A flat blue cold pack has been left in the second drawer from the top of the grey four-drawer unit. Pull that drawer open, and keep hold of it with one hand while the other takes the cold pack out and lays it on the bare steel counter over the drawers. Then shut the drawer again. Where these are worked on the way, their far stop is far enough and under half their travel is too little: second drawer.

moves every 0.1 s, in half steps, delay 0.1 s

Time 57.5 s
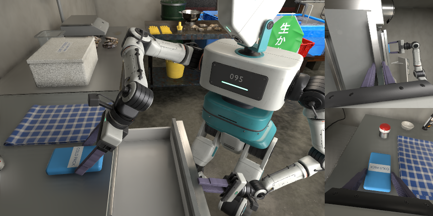C535 R443620355436577493490500599090e478558434 L535669370405472489528404503024e665656395

hold
hold
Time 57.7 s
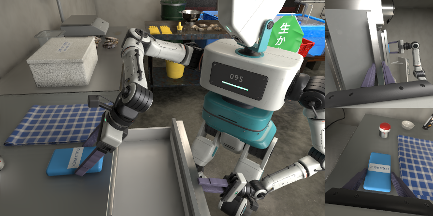C535 R443620355436577493490500599109e478558434 L535669370405472489528404503024e665656395

hold
hold
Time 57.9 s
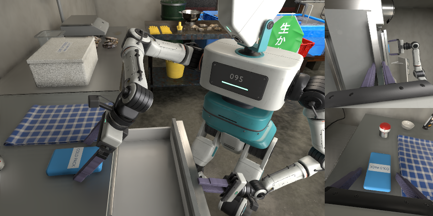C535 R443620355436577493490500599128e478558434 L535669370405472489528404503024e665656395

hold
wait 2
R508488502 L491504501
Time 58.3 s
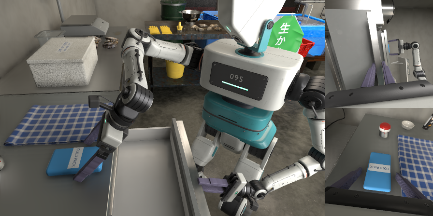C535 R443620355436577493490500599128e478558434 L535669370405472489528404503024e665656395

R518474503e508480502 L478504500
R533452503e516468502 L457504497
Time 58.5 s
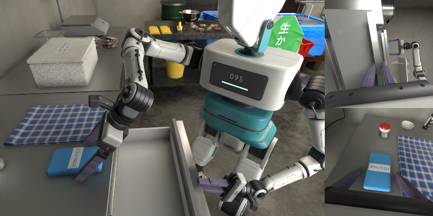C535 R444618356436577493490500599128e479556434 L534669370405472489528404503024e664656395

R545434507e519462504 L436504493
R559422507e525458505 L415504490
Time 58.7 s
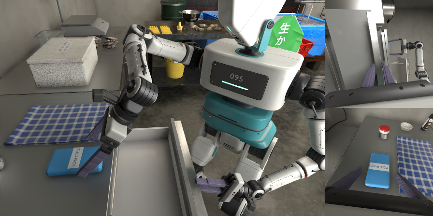C535 R449612356436577493489500599128e481552435 L530669370405472489528404503024e659659394

R568420509 L400504488
R566426507 L390504488
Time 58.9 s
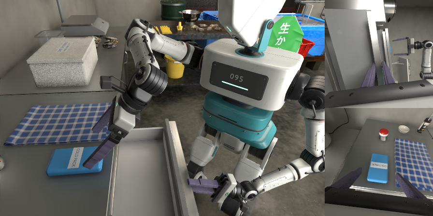C535 R456603357436577493489500599128e484547435 L520669369405471489529404503024e650662392

R559434507 L389504486
R544452505 L391504487
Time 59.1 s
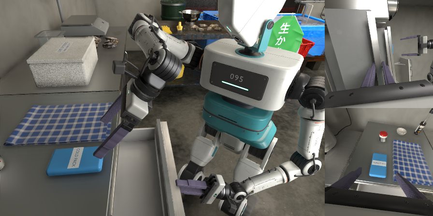C535 R463595358436577493489500599128e487544435 L508669368405471489529404503024e638663391

R527472504 L393504485
R510488501 L391504487
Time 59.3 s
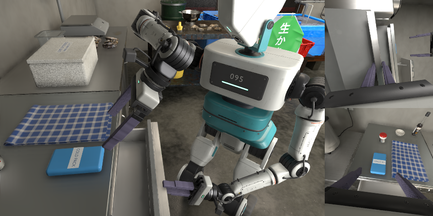C535 R467591358436577493489500599128e489542434 L497669366405470490530405503024e626664389

L394504487
L404504488
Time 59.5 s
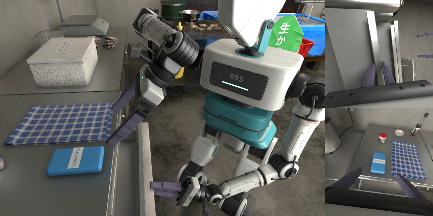C535 R468590358436577493489500599128e489542434 L485669365405470490530405503024e614662388

L417504489
L437504491
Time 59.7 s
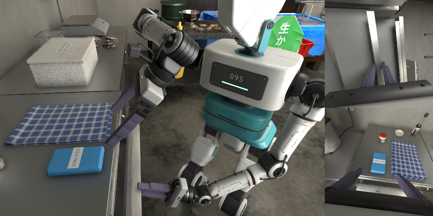C535 R468590358436577493489500599128e489542434 L475669364405470490530405503024e603658387

L452504493
L462504493
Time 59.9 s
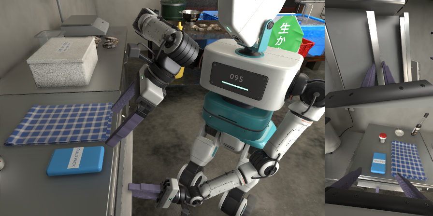C535 R468590358436577493489500599128e489542434 L469669363405470490530405503024e597655386

L465504494
L471504495
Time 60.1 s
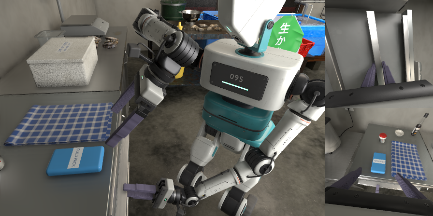C535 R468590358436577493489500599128e489542434 L465669363405470490530405503024e592653385

L478504495
R501500502 L491504497
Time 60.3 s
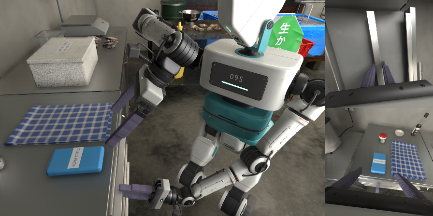C535 R468590358436577493489500599128e489542434 L462669363405471490529404503024e589650385

hold
L496504498
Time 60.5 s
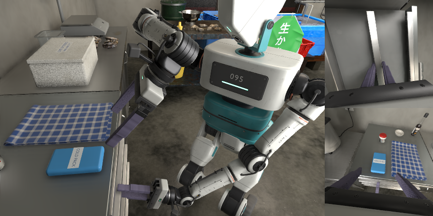C535 R468590358436577493489500599128e489542434 L462669363405471490529404503024e589650385

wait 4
R497502499
hold
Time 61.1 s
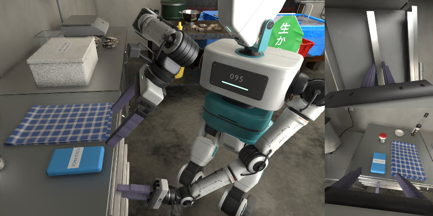C535 R468590358436577493489500599128e489542434 L462669363405471490529404503024e589650385

hold
hold
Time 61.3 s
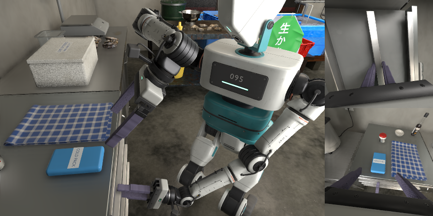C535 R468590358436577493489500599128e489542434 L462669363405471490529404503024e589650385

L496504498501500497530
hold
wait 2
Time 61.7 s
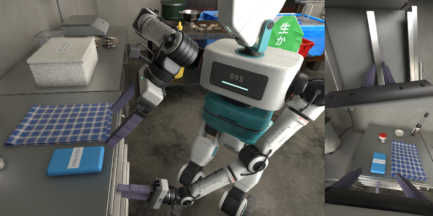C535 R468590358436577493489500599128e489542434 L461669363405471490528404503042e588650385

hold
hold
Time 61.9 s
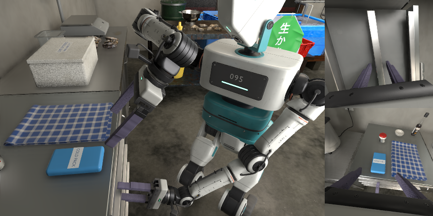C535 R468590358436577493489500599128e489542434 L461669363405472490528404503054e588650385

L507504500
L516504502
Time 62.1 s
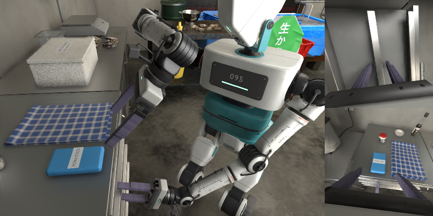C535 R468590358436577493489500599128e489542434 L462670363405472490528404503054e589651385

L534504504
L556506506
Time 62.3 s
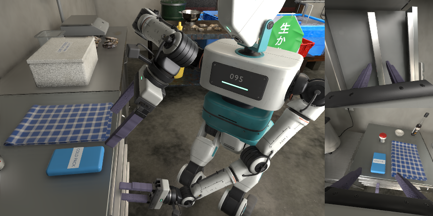C535 R468590358436577493489500599128e489542434 L465670363405472490528404503054e594654385

L570508509
L573508510
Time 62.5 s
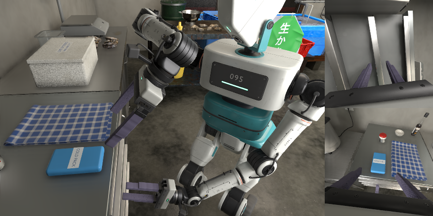C535 R468590358436577493489500599128e489542434 L473671364404473489527404503054e604658386

L560506509
L542504506
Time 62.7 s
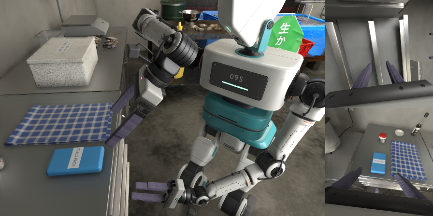C535 R468590358436577493489500599128e489542434 L480672365404473489527404503054e612661387

L523500502
hold
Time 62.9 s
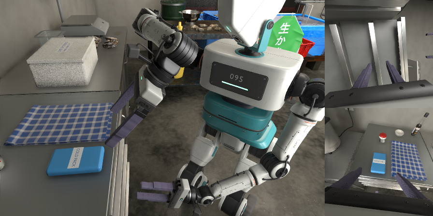C535 R468590358436577493489500599128e489542434 L483672365404472490527404503054e615662387

L500500500
hold
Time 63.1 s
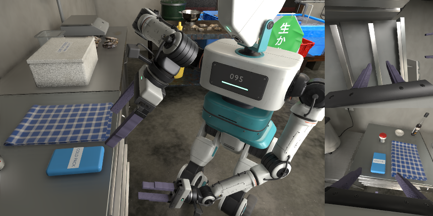C535 R468590358436577493489500599128e489542434 L483672365404472490528404503054e615662387

L500500500
hold
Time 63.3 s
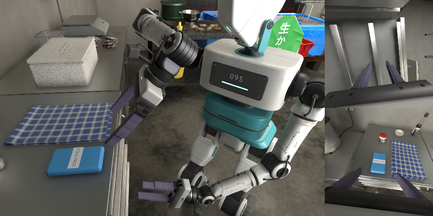C535 R468590358436577493489500599128e489542434 L483672365405472490528404503054e615662387

hold
hold
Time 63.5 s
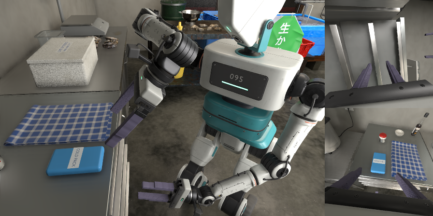C535 R468590358436577493489500599128e489542434 L483672365405472490528404503054e615662387

hold
hold
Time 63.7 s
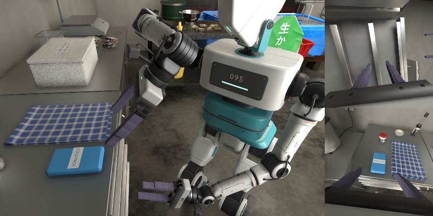C535 R468590358436577493489500599128e489542434 L483672365405472490528404503054e615662387

hold
hold
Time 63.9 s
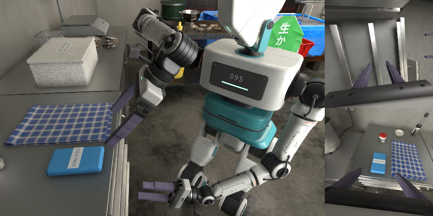C535 R468590358436577493489500599128e489542434 L483672365405472490528404503054e615662387

hold
hold
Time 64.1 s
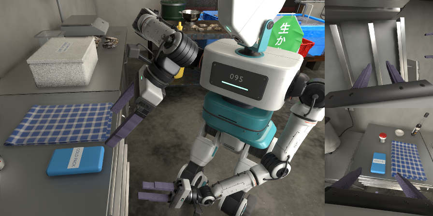C535 R468590358436577493489500599128e489542434 L483672365405472490528404503054e615662387

done
